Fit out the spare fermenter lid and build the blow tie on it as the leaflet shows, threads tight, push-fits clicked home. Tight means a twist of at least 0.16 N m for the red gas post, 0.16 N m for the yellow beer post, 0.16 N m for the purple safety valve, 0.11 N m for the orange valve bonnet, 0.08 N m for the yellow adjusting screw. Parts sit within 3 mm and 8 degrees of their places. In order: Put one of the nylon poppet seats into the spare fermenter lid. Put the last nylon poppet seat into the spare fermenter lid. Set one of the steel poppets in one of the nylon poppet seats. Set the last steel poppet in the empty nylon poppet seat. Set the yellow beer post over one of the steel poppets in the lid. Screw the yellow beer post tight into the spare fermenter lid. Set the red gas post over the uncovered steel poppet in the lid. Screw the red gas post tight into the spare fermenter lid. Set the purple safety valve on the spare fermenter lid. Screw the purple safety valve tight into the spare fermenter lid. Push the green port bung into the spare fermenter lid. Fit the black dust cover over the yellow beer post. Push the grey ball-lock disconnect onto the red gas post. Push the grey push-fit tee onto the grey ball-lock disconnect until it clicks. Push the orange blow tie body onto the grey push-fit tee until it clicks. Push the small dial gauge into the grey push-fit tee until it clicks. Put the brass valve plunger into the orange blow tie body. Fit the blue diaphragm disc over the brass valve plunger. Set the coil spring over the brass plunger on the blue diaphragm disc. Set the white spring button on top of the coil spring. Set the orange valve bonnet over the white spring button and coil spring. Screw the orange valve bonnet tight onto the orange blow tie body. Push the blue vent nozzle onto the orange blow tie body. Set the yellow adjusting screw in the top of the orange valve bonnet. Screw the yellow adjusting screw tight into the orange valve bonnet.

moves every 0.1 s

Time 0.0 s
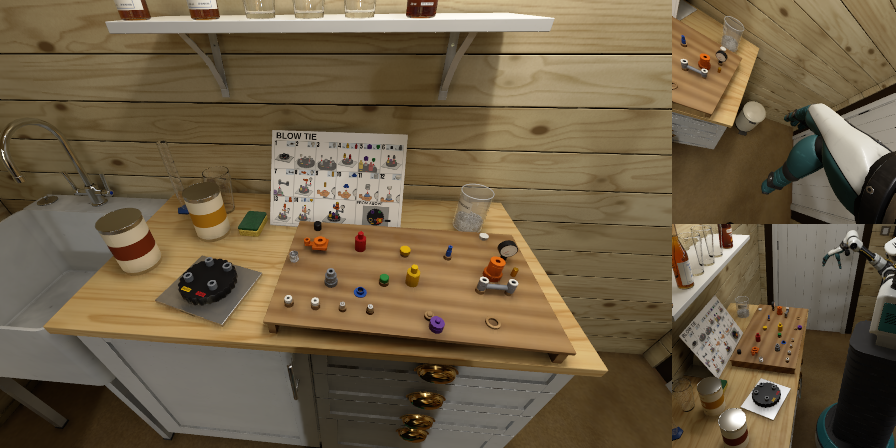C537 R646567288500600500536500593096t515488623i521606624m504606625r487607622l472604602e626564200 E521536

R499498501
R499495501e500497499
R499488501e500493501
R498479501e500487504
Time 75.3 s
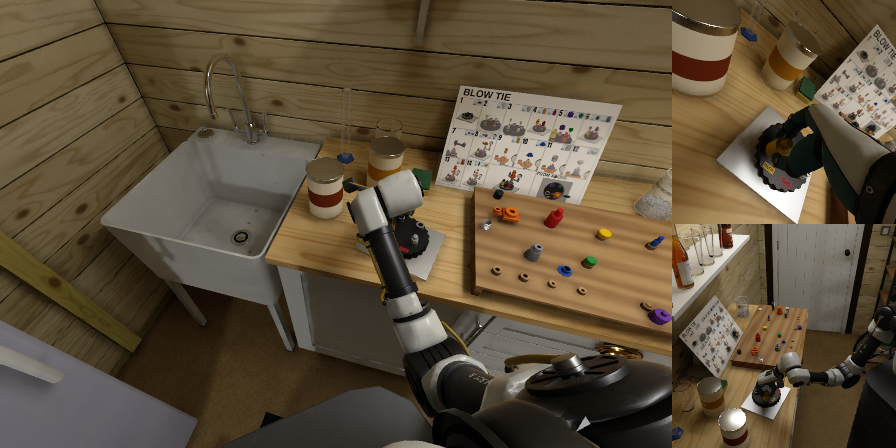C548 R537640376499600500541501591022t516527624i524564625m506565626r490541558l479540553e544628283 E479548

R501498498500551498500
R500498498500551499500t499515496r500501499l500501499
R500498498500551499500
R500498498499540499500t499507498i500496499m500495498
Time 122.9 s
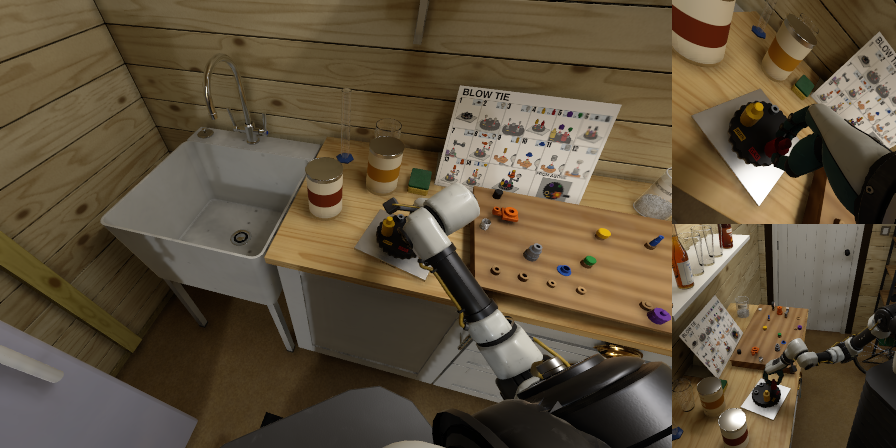C548 R552640367499600501521500598022t516527624i524565625m506564625r490543556l478542551e577623274 E479548

R499499499499551499500
R499499499499552499500
R499499498500552499500
R499499498500544499500t500509498i499495499m500495498
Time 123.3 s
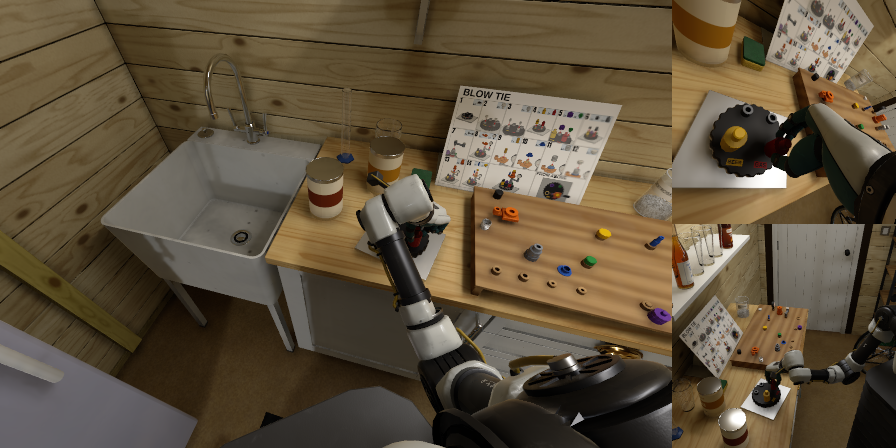C548 R552640367500600501580500559022t516527624i524564625m506563625r490543556l478542551e550629281 E479548

R499498499500524499500t500502500i500499500m500499500
R499498499499499500500t500499500i500502500m500502500
R499499498500471500500t501497500i500504500m500504500
R500499498500451500500t501494500i500507500m500508500r500499501l500499501
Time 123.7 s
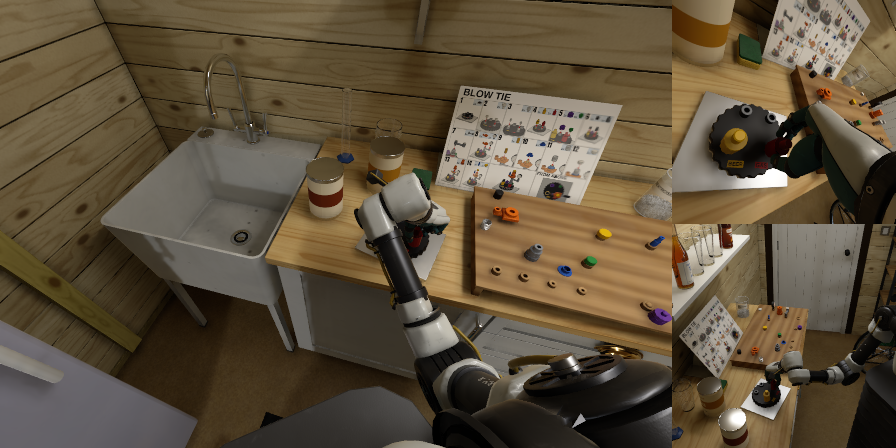C548 R552640367500600500572500570028t516524625i524568625m506567626r490543556l478542551e548628282 E479548

R500498499500443500500t499494500m500508500r500499502
R499497500501443500500t499498500m500504500r500498506l501498505
R498498499501444500500r500499504l501499504
R497498499500446500500i499500500l501499506
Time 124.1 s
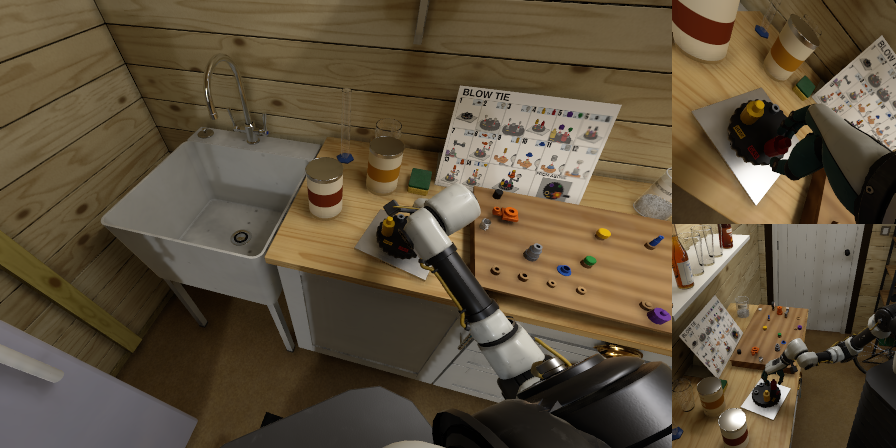C548 R552640367501600500500500600037t515521625i524572625m506573626r490541561l478540555e578623274 E479548

R497497499500448501500r500498503
R497497499500449501500r500498503l500499503
R498498499500452501500r500499503
R498498500500455501500l500500501
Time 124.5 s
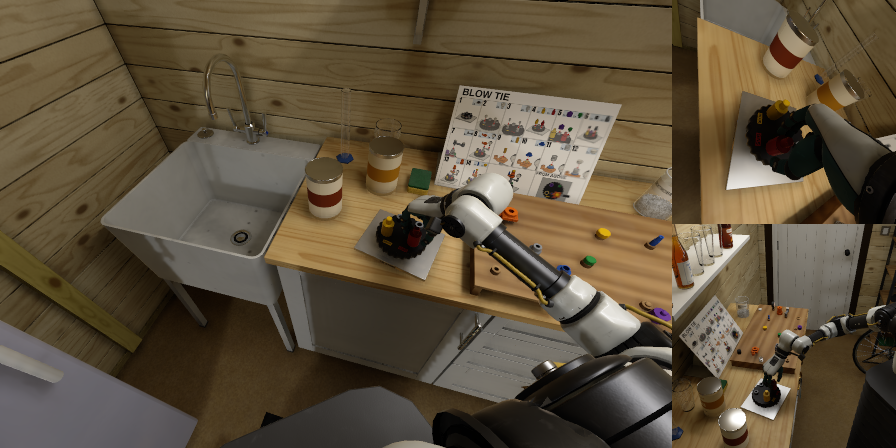C548 R552640367501600500436501577036t515521625i523572625m506572626r490539564l478539559e603601277 E479548

R499498501500457501500
R499498501500456501500r500501501
R499498501499455501500r500501501
R498498500500452500500t500506500i500495500m500494500
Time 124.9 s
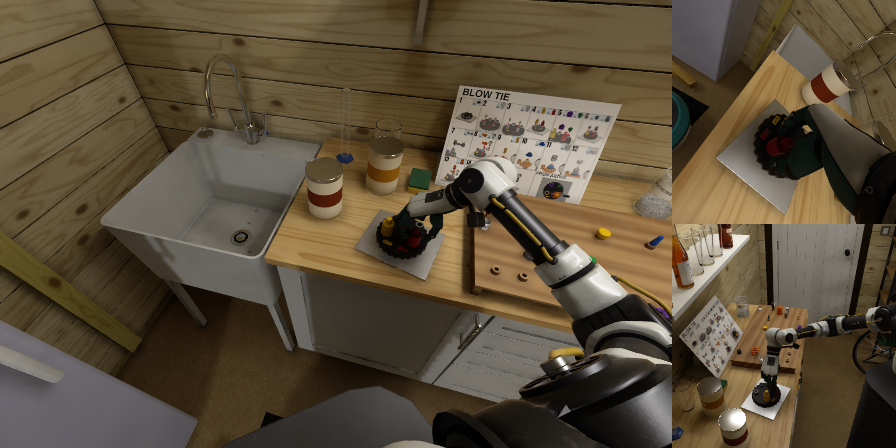C548 R552640367500600500403500524036t515521625i523572625m506572626r490540565l478539560e600599287 E479548

R498498500500447500500r500500501
R497497499500456501500t500505500i500495500m500494500
R497497499499476500500t500505500i500495500m500499500
R500498499500504499500t499500500i500495500
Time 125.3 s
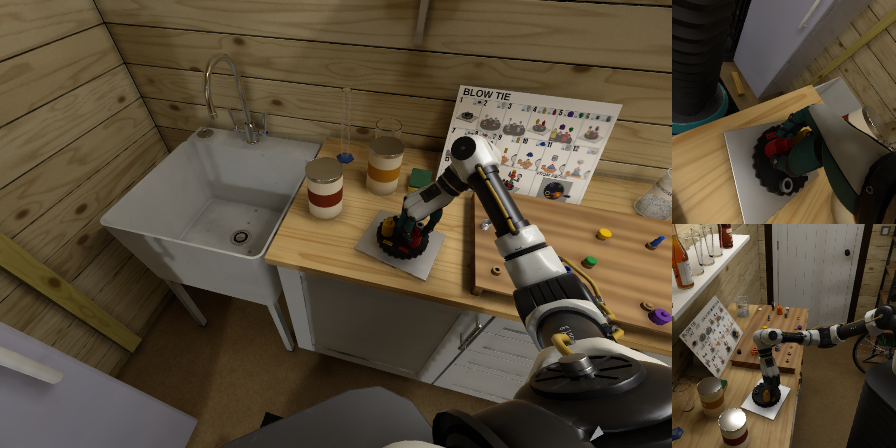C548 R552640367500600500403500476025t516526625i524565626m506567626r490540566l478539560e585604298 E479548

R501499499500530499500i500495500
R501499498500545499500t499508498i500498499m500496499r500500499
R501499499501549500500t501514497i499495498m500492498r500500497l501500497
R500499500501548500500t502519495i498492497m500490496
